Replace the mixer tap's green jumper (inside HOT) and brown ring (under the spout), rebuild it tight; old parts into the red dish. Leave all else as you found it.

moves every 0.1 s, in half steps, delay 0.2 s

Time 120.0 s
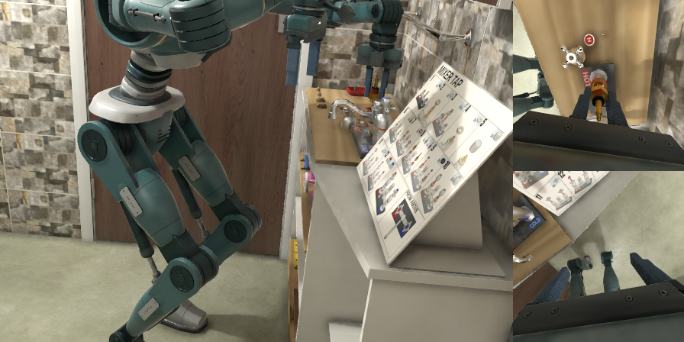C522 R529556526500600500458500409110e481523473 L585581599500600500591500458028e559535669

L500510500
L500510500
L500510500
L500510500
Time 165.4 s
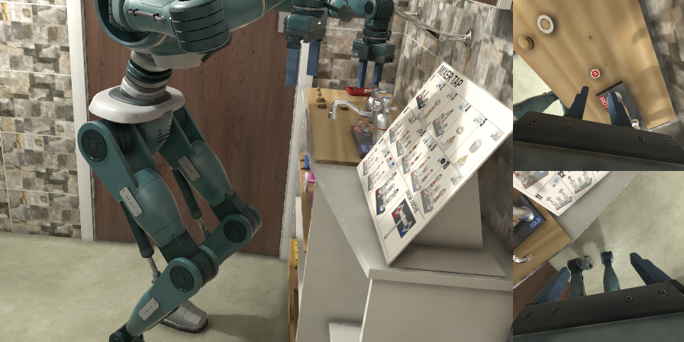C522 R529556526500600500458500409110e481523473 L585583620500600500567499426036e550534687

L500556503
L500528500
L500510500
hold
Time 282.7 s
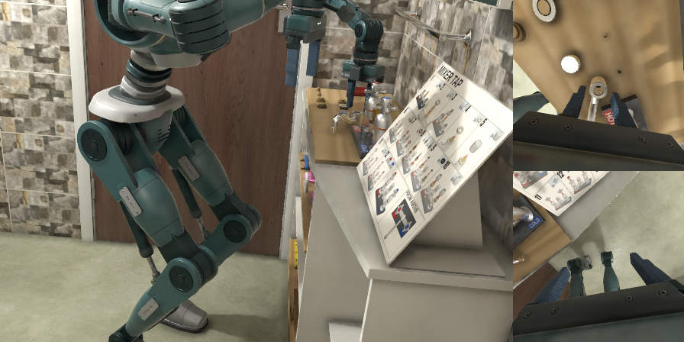C522 R529556525500600500458500409110e481524473 L581593622500600499575499434046e550517687

L504404455501492502500
L505418435500492500500
L508440417500492500500
L510460403500492500500e534464413
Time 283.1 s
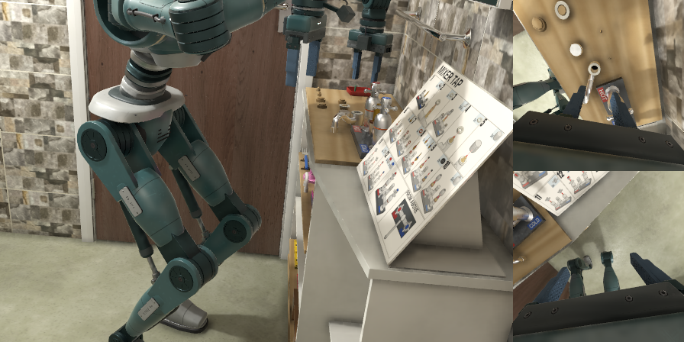C522 R529556525500600500458500409110e481524473 L581572615500600499579500439046e550509685

L510486394500492500500e535472402
L510508394500492500500
L508532404500492500500
L507550415500492500500
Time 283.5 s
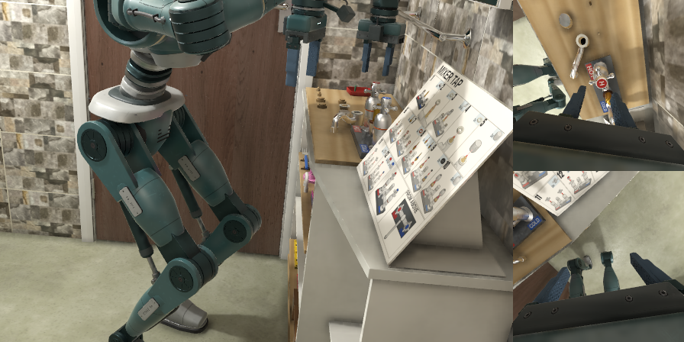C522 R529556525500600500458500409110e481524473 L583565594500600500583500444046e557502668

L504554446499492498500
L503550476
L502530496
L500512500
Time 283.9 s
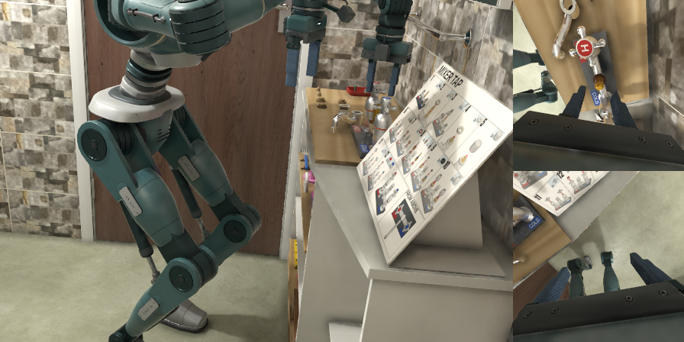C522 R529556525500600500458500409110e481524473 L584574579500600500586500449046e561505651

hold
hold
L501516502500498500500
L501536502e502508499
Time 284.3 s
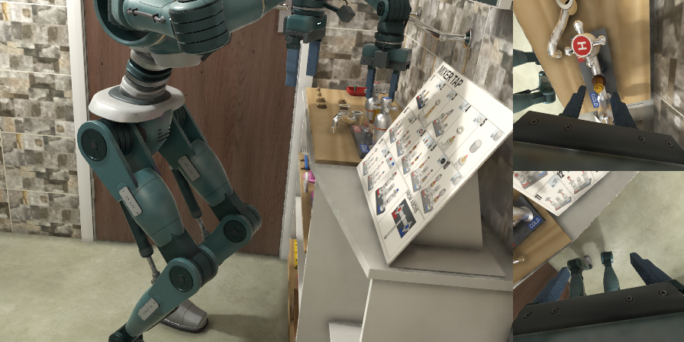C522 R529556525500600500458500409110e481523473 L584577579500600500586500449046e562507650

L500554503
L500560500
L500554500
L501540502
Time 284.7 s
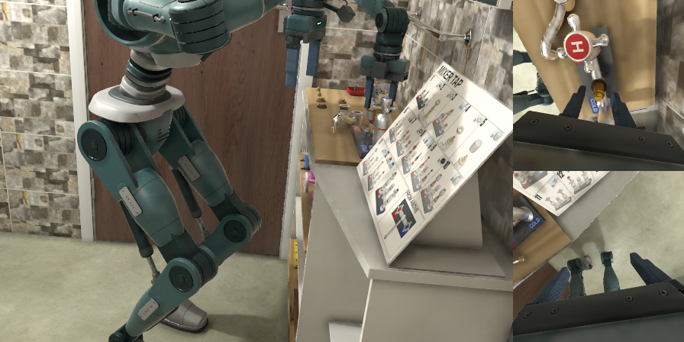C522 R529556525500600500458500409110e481524473 L584586579500600500586500450046e563509649

L501520502
L500506500
hold
L500500500500500500476
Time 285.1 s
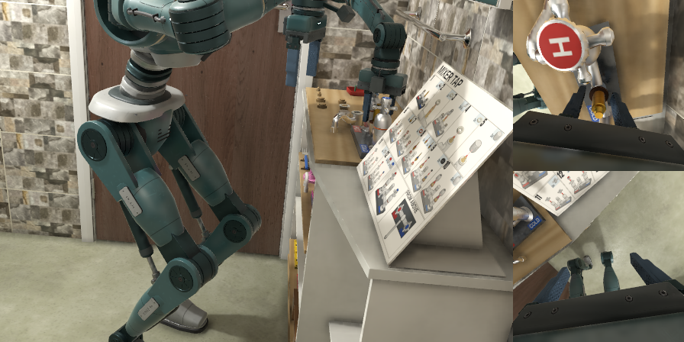C522 R529556525500600500458500409110e481524473 L584593579500600500586500450046e563514648

L500500500
hold
hold
hold
hold
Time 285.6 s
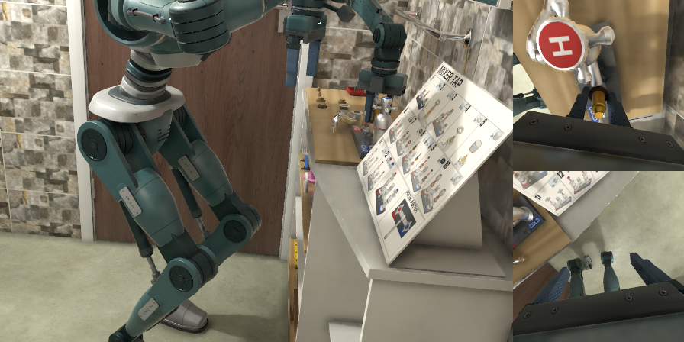C522 R529556525500600500458500409110e481524473 L584593579500600500586500450033e563514648

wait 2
L500472500
L500442500
L500414503e491458511
L499402508e487452516
L497406531501496502500e484456534
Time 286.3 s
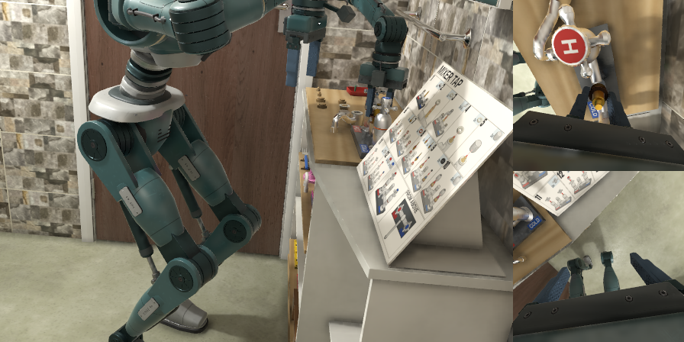C522 R529556525500600500458500409110e481524473 L584587579500600500586500450033e563511649

L495428556503490500500e481466552
L497454584503488500500
L499476601504490499500
L499492611504490499500
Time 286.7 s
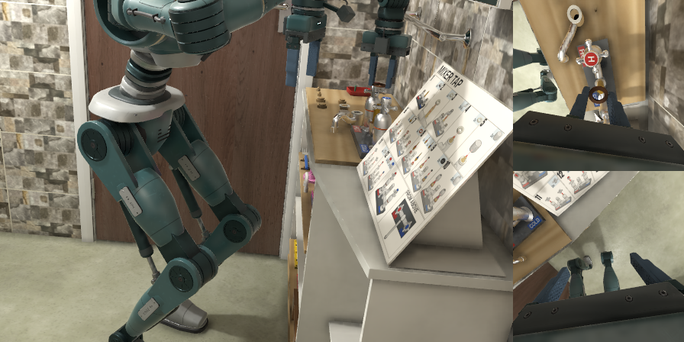C522 R529556525500600500458500409110e481524473 L584568586501600500588500452033e560502656

L501504612504490499500
L503512612503490500500e460518586
L505516611503488500500e456520581
L505520611504488499500
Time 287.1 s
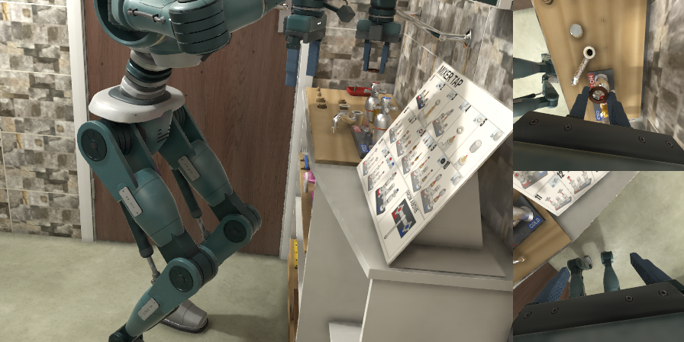C522 R529556525500600500458500409110e481524473 L584565609502600503591500459033e553504676

L506522610504490499500
L509524610504490499500
L511526609504490499500
L512528607504490499500
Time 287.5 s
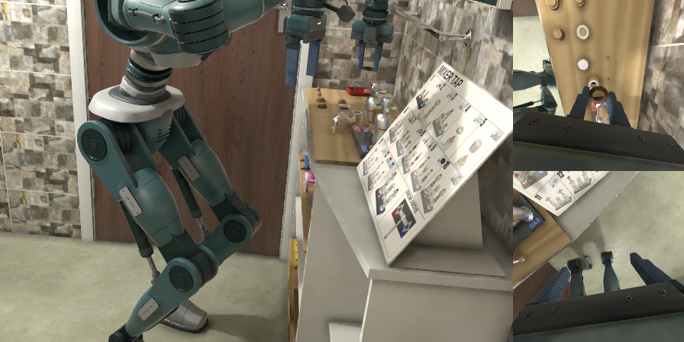C522 R529556525500600500458500409110e481524472 L586569632502600504594500467033e544510693

L514530609504488499500
L514530609504488499500
L515532608504490499500
L517532606504490499500
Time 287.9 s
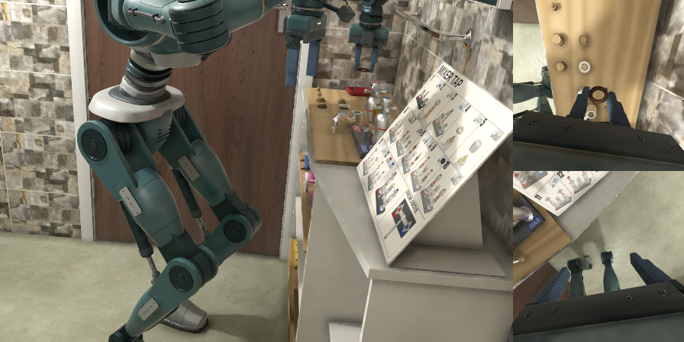C522 R529556525500600500458500409110e481524472 L588575656502600507597500475033e533518704

L518534605504488499500
L519534607504488499500
L521536605504490499500
L521536603504490499500
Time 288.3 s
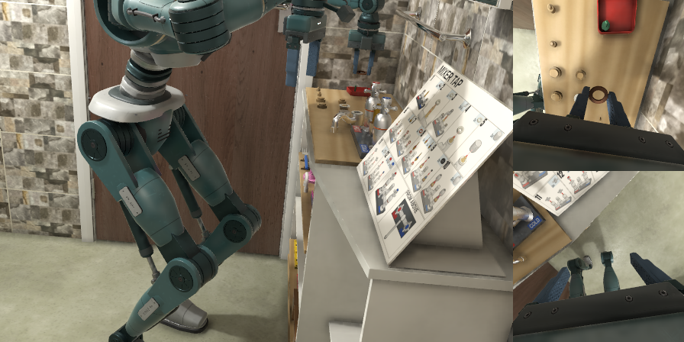C522 R529556525500600500458500409110e481524472 L592582678502600509598500483033e525524710

L524538603506490500500
L526540601504490499500
L525542591504490499500
L516544562504492499500
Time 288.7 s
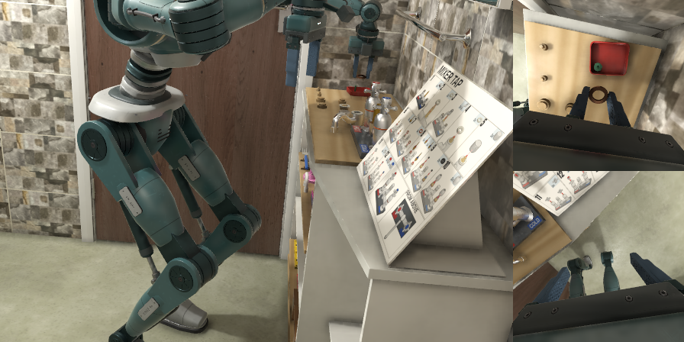C522 R529556525500600500458500409110e481524472 L597590701501599512600501490033e524525711

L510540531502494499500
L506526510502496499500
hold
hold
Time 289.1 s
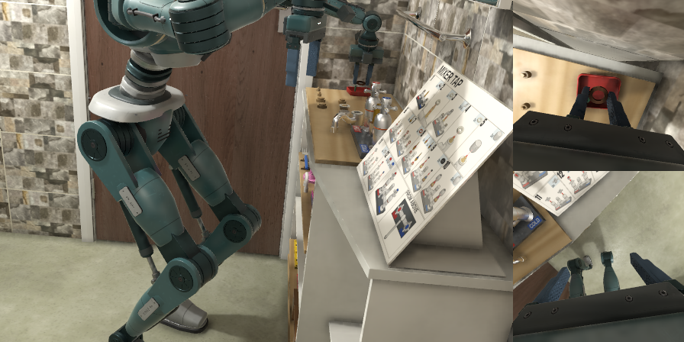C522 R529556525500600500458500409110e481523472 L601599715500599514600501496033e528525708

hold
L498510501
L495520504
L497526503
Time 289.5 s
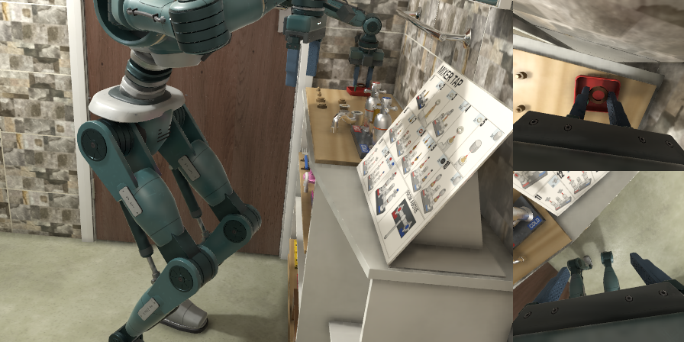C522 R529556525500600500458500409110e481523473 L601600715500599515600500497033e528525708

L500524500
L500516500
hold
hold
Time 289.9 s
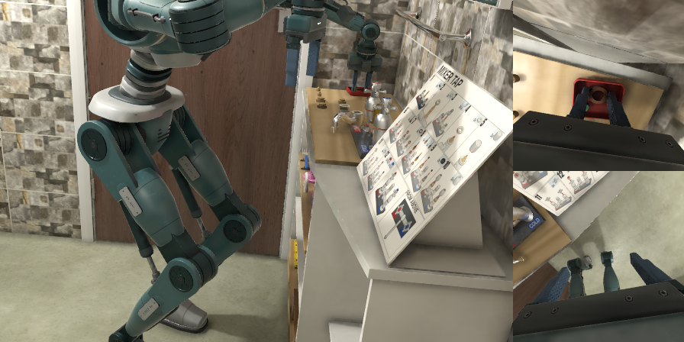C522 R529556525500600500458500409110e481523473 L600605716500599515600500497033e529525707

L500500500500500500514
L500500500500500500507
hold
hold
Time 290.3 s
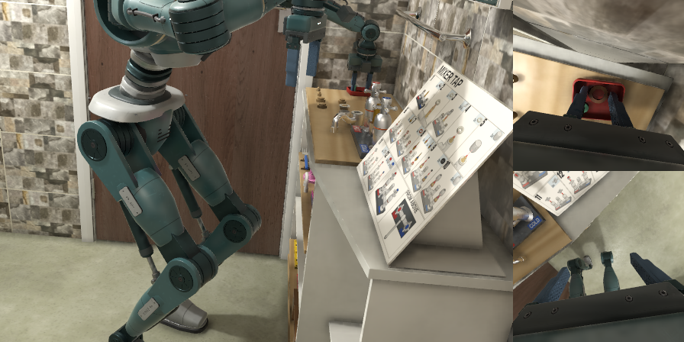C522 R529556525500600500458500409110e481523473 L601606716500599515600500497043e529526707

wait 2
L496476493499504498500
L492454478497508500506
L483442452496514501500
L472446427493520501500
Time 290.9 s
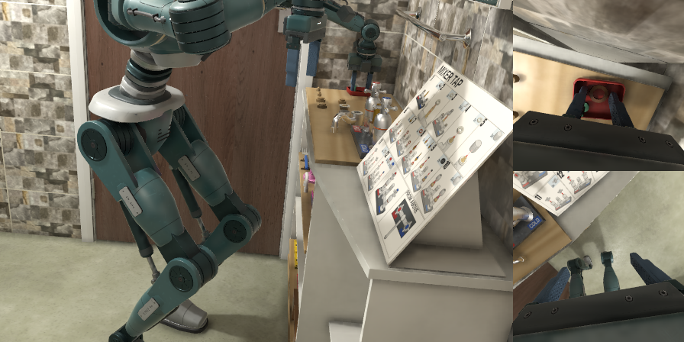C522 R529556525500600500458500409110e481524473 L600604715501599514600500496040e528526708

L464458410493522501500
L461472402494522502500
L461486395494524502500
L459496396493524504500
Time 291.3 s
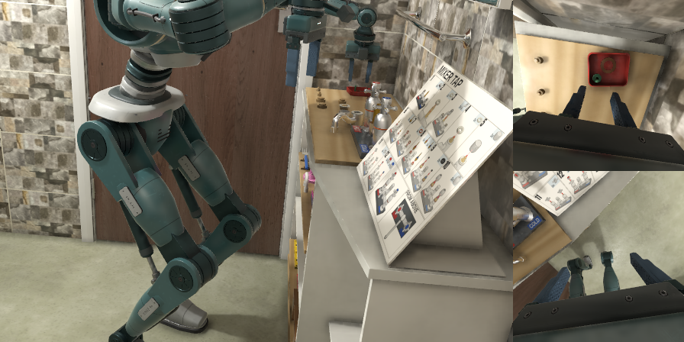C522 R529556525500600500458500409110e481524473 L595593701502599510599499483046e521526712

L458504397491522502500
L458512394493522504500
L461526402493524504500
L467538415493524504500
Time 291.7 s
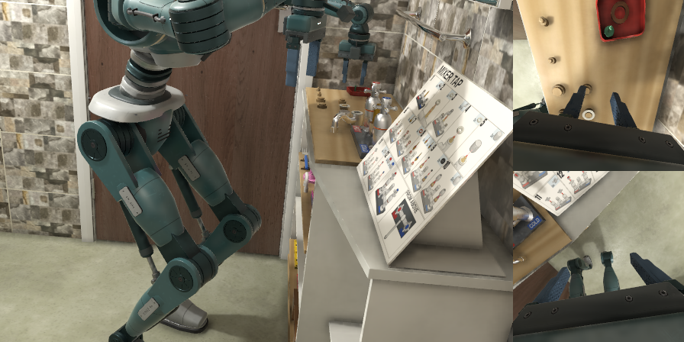C522 R529556525500600500458500409110e481523473 L586591679502600505594499467046e519527713

L478544446494518502500
L488542473494512502500
L495526491
L499510498498502501500
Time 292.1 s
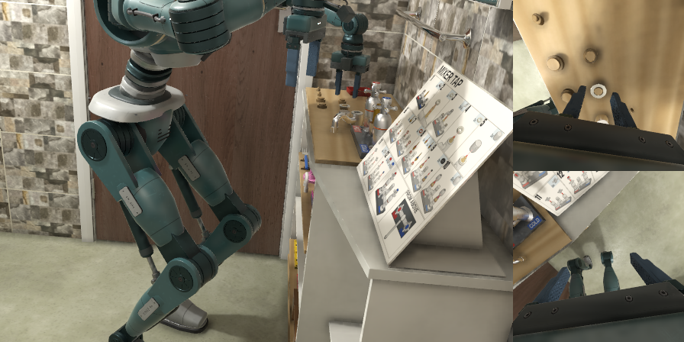C522 R529556525500600500458500409110e481523473 L579598662501600501588500452046e523526711

L500502500
hold
L500502500
L502508499
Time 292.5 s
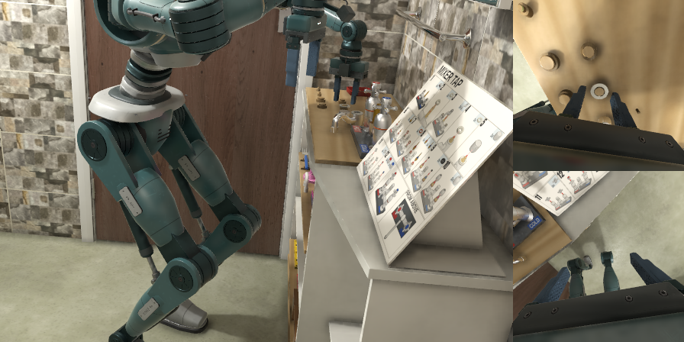C522 R529556525500600500458500409110e481523473 L578601661500600499586500450046e524526710

L503516497
L503518500
L501516502502500499500
L500510500
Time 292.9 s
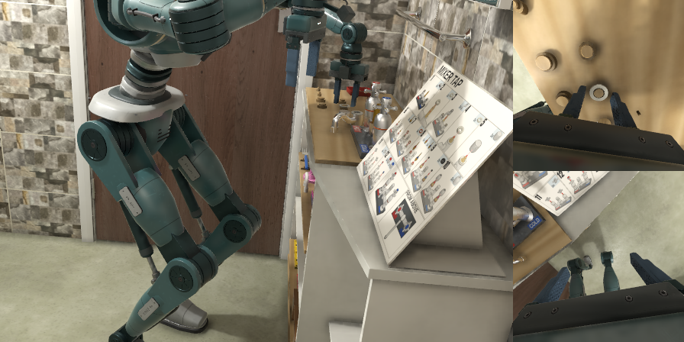C522 R529556525500600500458500409110e481523473 L578604661500600499586500450046e525526710

hold
hold
L500500500500500500476
hold
hold
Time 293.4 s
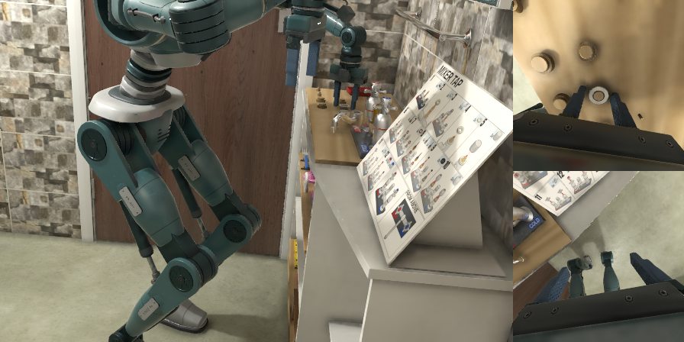C522 R529556525500600500458500409110e481523473 L578606661500600500586500450046e526526709

hold
hold
hold
L500474494
L501446486
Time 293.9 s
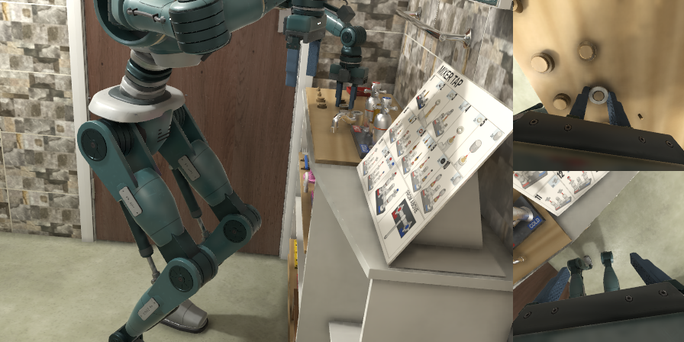C522 R529556525500600500458500409110e481523473 L578606661500600500586500450033e526526709

L503426466
L503418445
L506420427
L507428418e551470462
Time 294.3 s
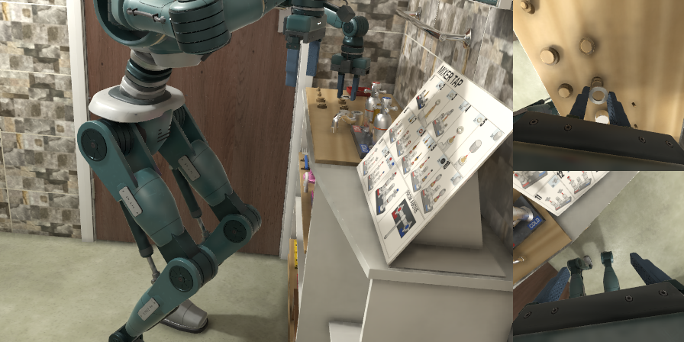C522 R529556525500600500458500409110e481523473 L579596657501600500586499450033e526525709

L508438410e559460452
L508442404
L507450403498500501500
L507456400
